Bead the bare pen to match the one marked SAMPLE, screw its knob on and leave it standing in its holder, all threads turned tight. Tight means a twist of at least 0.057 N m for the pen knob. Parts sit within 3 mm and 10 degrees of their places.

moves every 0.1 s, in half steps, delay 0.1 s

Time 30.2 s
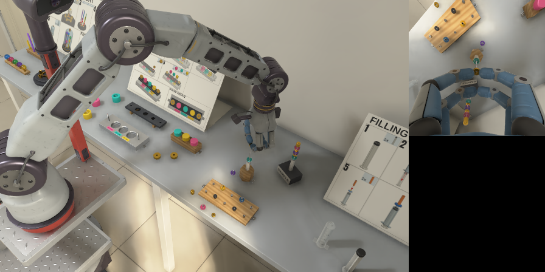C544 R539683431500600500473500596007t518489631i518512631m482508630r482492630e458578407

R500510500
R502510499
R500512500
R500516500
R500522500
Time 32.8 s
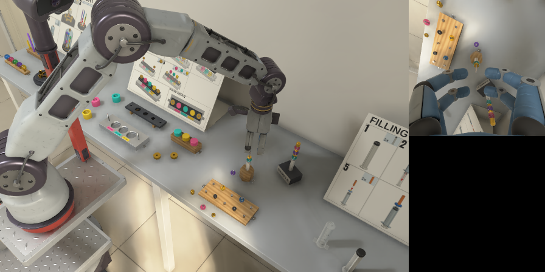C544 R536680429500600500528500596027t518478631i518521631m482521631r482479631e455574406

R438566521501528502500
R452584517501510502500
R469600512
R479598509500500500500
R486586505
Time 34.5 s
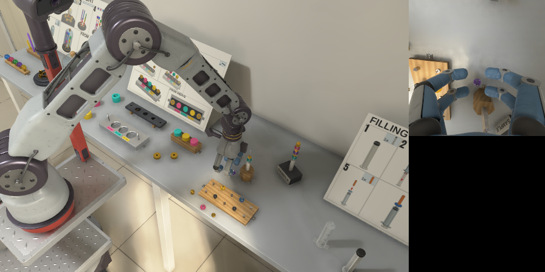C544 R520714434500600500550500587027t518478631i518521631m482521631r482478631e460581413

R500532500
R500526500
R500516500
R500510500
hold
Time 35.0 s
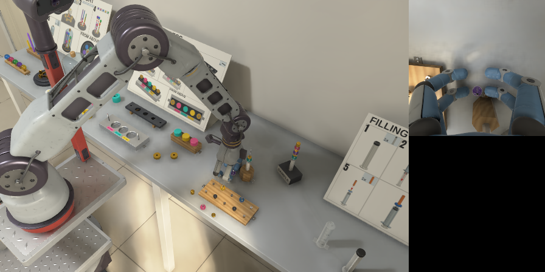C544 R520721434500600500550500587027t518478631i518521631m482521631r482478631e463585414

hold
Rt500505500i500496500m500497500r500504500
Rt500506500i500495500m500495500r500505500
hold
Rt500503500i500496500m500496500r500504500
Rt500505497i500489495m500490495r500510495
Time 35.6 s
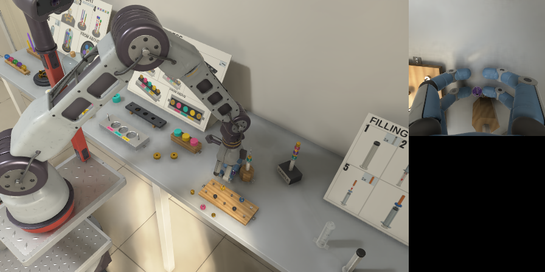C544 R520721434500600500550500587017t518484630i518517630m482517630r482483630e463585414

Rt500512492i500480487m500480487r500520487
R500498500500502500500t500514491i500478485m500477485r500523485
R500492500500504500500t500507496i500489493m500483490r500517490
R497480500500510500500t500494505i500511507m500502503r500498503
R494474499500514500500m500503504r500497504
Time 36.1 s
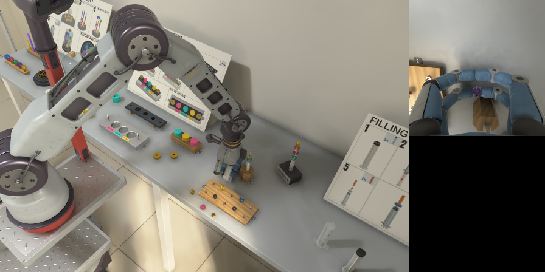C544 R520720434500600500552500585000t518492625i518504624m482513628r482487628e463585414

R496482501500510500500i500510506r500497504
hold
hold
R500500500m500499499r500501499
R500498500r500502498
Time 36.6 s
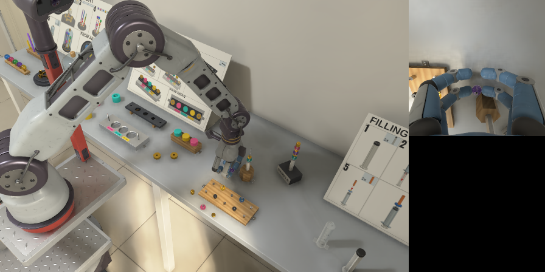C544 R519717434500600500557500582013t518485630i518514631m482516632r482483632e461583413

R497492500500504500500
R496484501500508500500
R494474502500514500500
R494458502500520500500m500499499
R496438505500526500500
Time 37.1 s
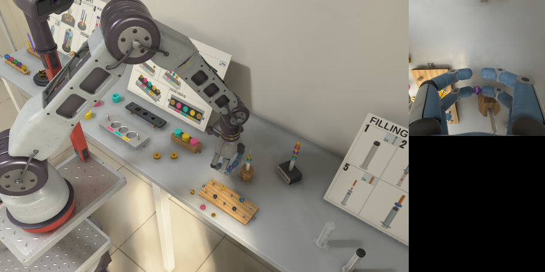C544 R518712434500600500563500577013t518485630i518514631m482516631r482484631e459580413

R505424506500530500500
R518416507500530500500
R531412507500530500500m500499500r500502499
R544414504500530500500m500498500
R549426498501526502500
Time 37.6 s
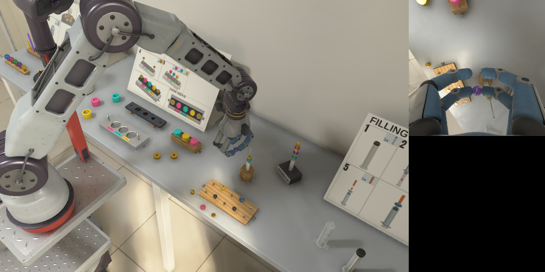C544 R522691436501600500582499557013t518485630i518514631m482516631r482485631e451572410

R547446492501520502500
R539466488500514500500
R526484488
R514496489
Rm500498499r500502500
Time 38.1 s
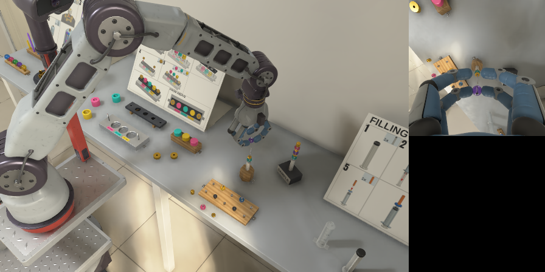C544 R533680433500600500589500545013t518485630i518514631m482515631r482485631e453573408

hold
R500500500
hold
Rr500502499
hold
R500502500
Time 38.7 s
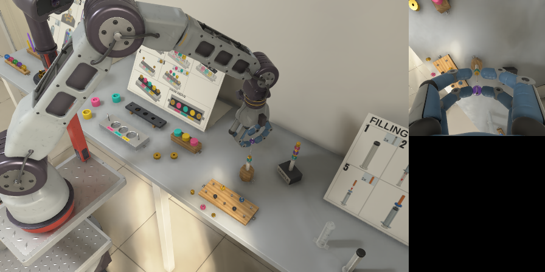C544 R533680433500600500589500546013t518485630i518514631m482515631r482485631e453573408

R500508500
R500512497498502501500
R500514497
R500514500500500500500m500498498
R500512500
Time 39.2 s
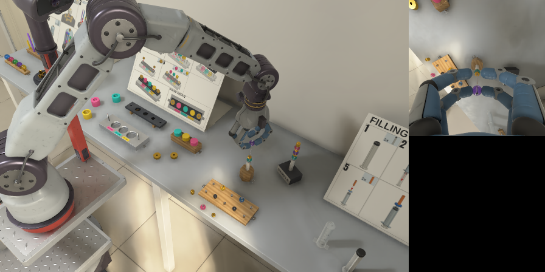C544 R533682433500600500589500545013t518485630i518514631m482515631r482485631e454574408

R500510500r500502498
R500508500m500498499
R500508500
R500510500
R500512500m500498500
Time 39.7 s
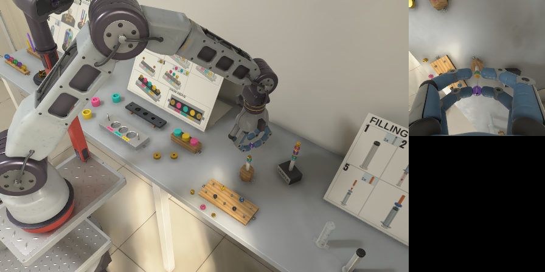C544 R533685433500600500589500545013t518486630i518514631m482515630r482485630e455575408

R500516500
R500522500r500502500
R500528500
R500530500
R500526500
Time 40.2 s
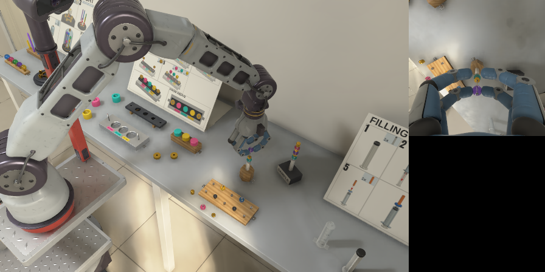C544 R533691433500600500589500545013t518486630i518514631m482515631r482485631e458578409

R500520500
R500512500
R500508500
hold
hold
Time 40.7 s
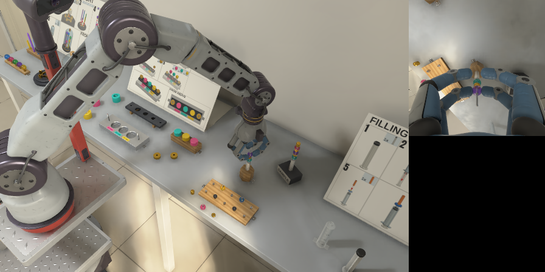C544 R533695433500600500589500545013t518486630i518514631m482515631r482485631e459579410

hold
Rt500497500i500503500m500501499r500499499
Rt500495500i500505500m500504499r500496499
Rr500496499
R500498500500502500500m500504500r500496500
R500490500500500500500m500502501
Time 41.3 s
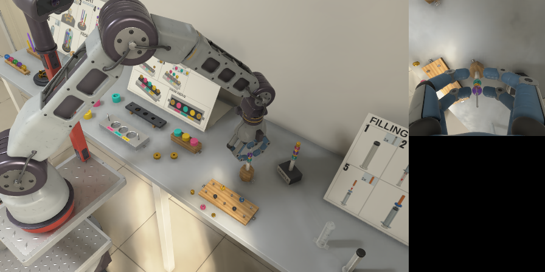C544 R533695433500600500589500545022t518481630i518519631m482519630r482481630e459579410

R500480500r500499501
R500460500
R500440500
R496418495
R493402488
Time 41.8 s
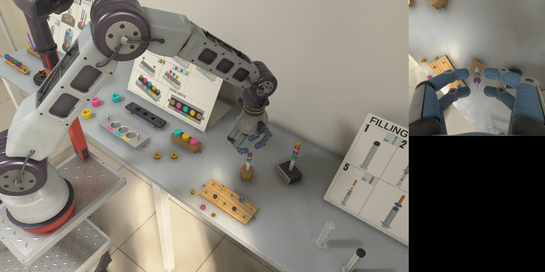C544 R533685433500600500589500545023t518480630i518519631m482520631r482480631e456576409

R483404468500502500500
R470422448500506500500
R458462426498512501500
R452502416498516501500
R453538413500522500500
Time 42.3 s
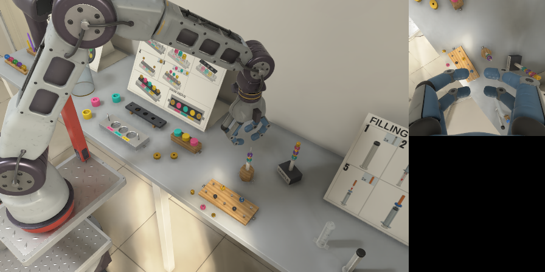C544 R524667417500600500592500538023t518480630i518519631m482520631r482480631e441563399

R452556418500526500500
R455570426500528503500
R460576432498528501500
R462584438500528500500
R464586444500528500500
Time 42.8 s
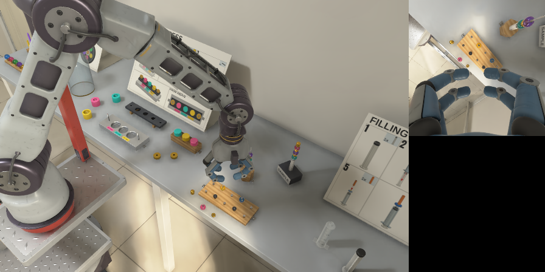C544 R512686397500600500599500513023t518480630i518519631m482520631r482480631e441562391

R469592450500526500500
R473594458499524498500
R480584470499522498500
R487566483500516500500
R494544492498508501500
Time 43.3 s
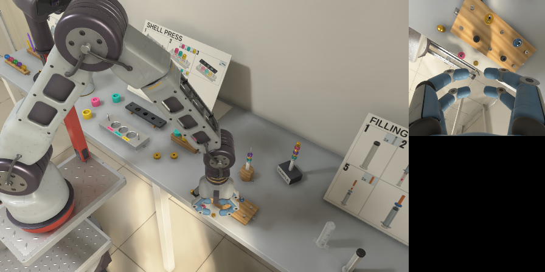C544 R506707388500600500600500493023t518480630i518519631m482520631r482480631e449568388

R498524497
R500510500
R500504500
R500502500
hold
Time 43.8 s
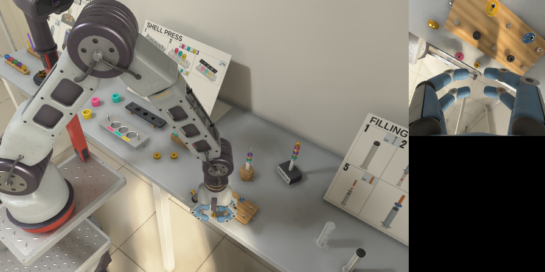C544 R506712387500600500600500491023t518480630i518519631m482520631r482480631e453571387

hold
hold
R500512500502500499500
R500526500
R502534499
R501532502
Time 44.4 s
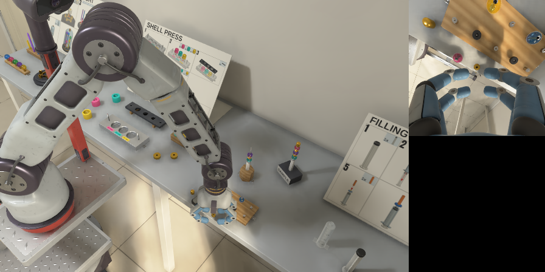C544 R506716387500600500600500491023t518480630i518519631m482520631r482480631e455572387

R501526502
R500516500
R500510500
R500504500
hold
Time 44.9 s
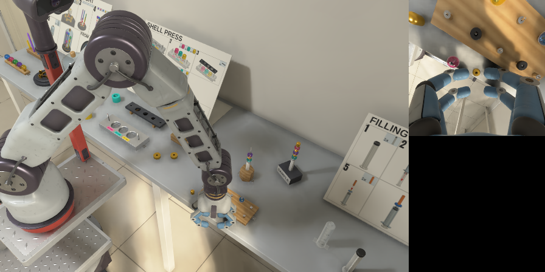C544 R506721387500600500600500491023t518481630i518519630m482520631r482480631e459576387

hold
Rt500504500i500497500m500496500r500504500
Rt500505500i500495500m500495500r500505500
Rm500495500r500505500
Rt500503501i500495501m500495500r500505500
Rt500502501i500496501m500495500r500505500
Rt500502500
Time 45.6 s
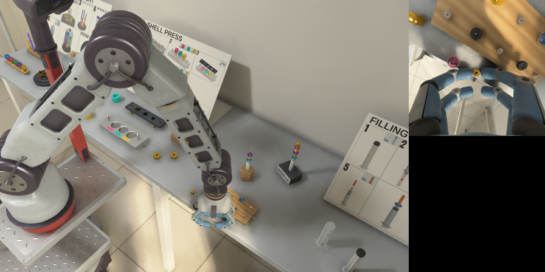C544 R506721387500600500600500491012t518486630i518514631m482514631r482486631e459576387

Rt500499500i500499500m500499500r500501500
Rt500502498i500494497m500495497r500505497
R500500500
R500492500t500503498m500495497r500505497
R500482500500502500500t500503499m500497499r500503499
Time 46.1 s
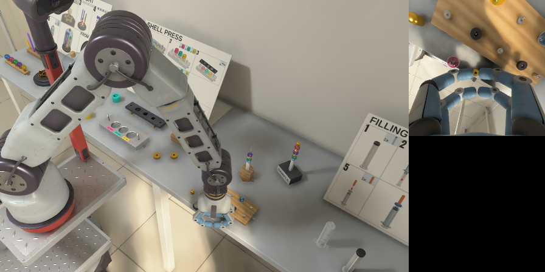C544 R506720387500600500600500491008t518487630i518510630m482508628r482492628e459576387

R499470498500504500500t500504499i500495498m500497499r500503499
R506458508500504500500t500505498i500494497m500497499r500503499
R517444525500504500500t500506498i500492497m500496499r500504499
R530438542500506500500
R540432552500506500500t500504498i500493497m500498499r500502499
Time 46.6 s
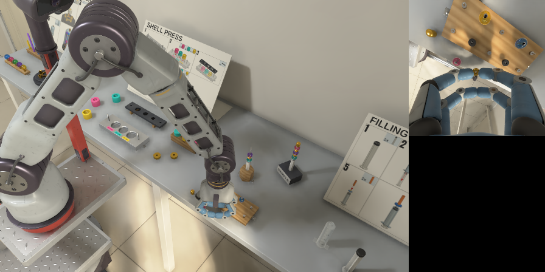C544 R508709391500600500599500488007t518488631i518511631m482506628r482494628e454571388

R545432559500506500500t500503498i500495497m500499500r500501500
R546434563500506500500t500502498i500496498m500500501r500500501
R546438563501506502500t500502499m500501501r500499501
R548438562501504502500i500497499
R549438563500504500500t500501499i500498499m500501500
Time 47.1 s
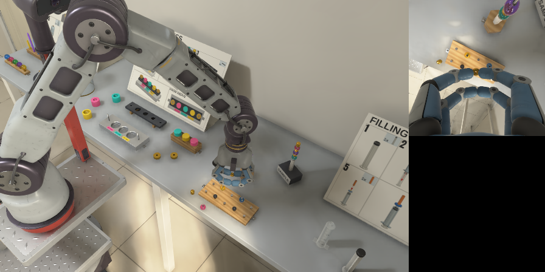C544 R520692407500600500598500482007t518488631i518510631m482507630r482493630e449568396

R549440566500506500500r500499500
R544448560
R538458549500504500500
R528470536t500501500m500501500
R517484522
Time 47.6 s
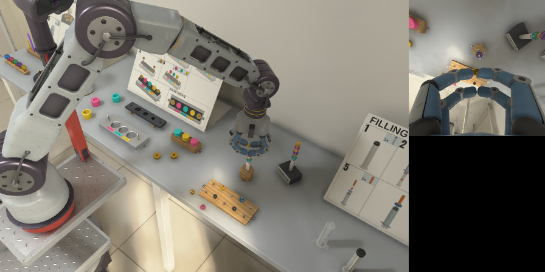C544 R532678422500600500598500478007t518487630i518510631m482508630r482492630e451570402

R509494511
R504498505i500499499
R501500502
hold
hold
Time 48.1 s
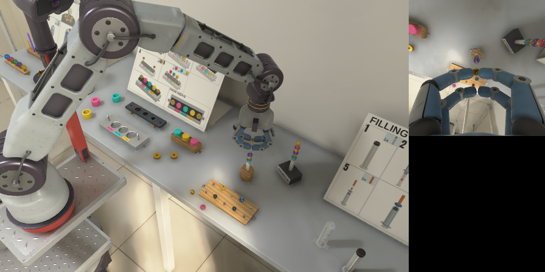C544 R534676425500600500598500478007t518488631i518511631m482509630r482492630e452571404

R501510502
R504522502
R503528500
R500526500502500499500
R500522500
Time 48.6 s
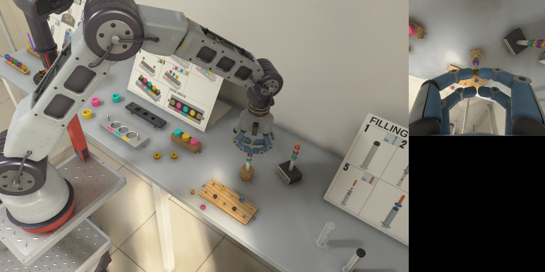C544 R534681425500600500598500478007t518488631i518511631m482509630r482492630e454573404

R500516500
R500512500
R500510500
R500508500
R500510500
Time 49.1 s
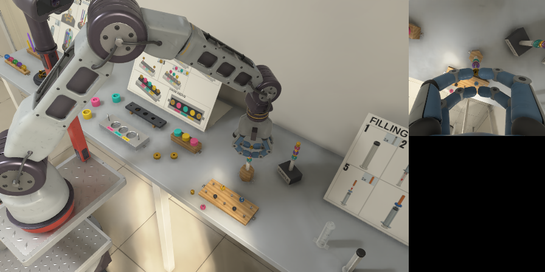C544 R534685425500600500598500478007t518488631i518511631m482509630r482492630e455574405

R500514500
R500518500
R500518500
R500518500
R500514500
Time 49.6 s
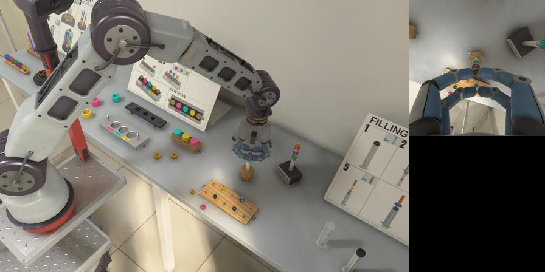C544 R534689425500600500598500478007t518488631i518511631m482509630r482492630e457575405

R500508500
hold
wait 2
Ri500499500
Rt500501500i500499500
R500500500500502500500t500499500i500501500m500501500r500499500
